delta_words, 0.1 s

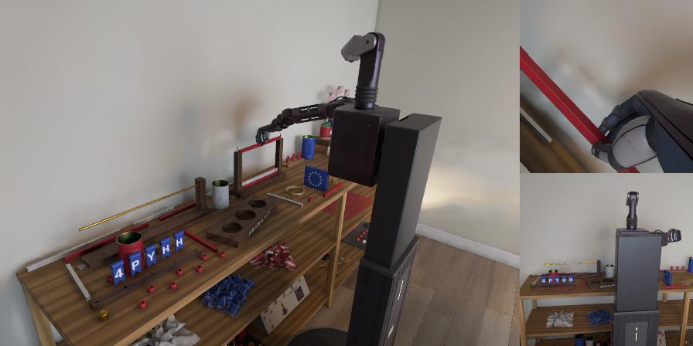R 20 469 1584, -20 97 12, -84 -23 48, 7, tips 13 32 104, 18 52 105, 3 51 105, -10 50 103, -23 47 91. Base. Camera 701, 1 37 93, 100 -3 0

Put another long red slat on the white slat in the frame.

R left 2 down 2 away 1 tipnear 5 tipright 5 close 7t501517493i499486495m500496498r500497499l500500500 B500500500
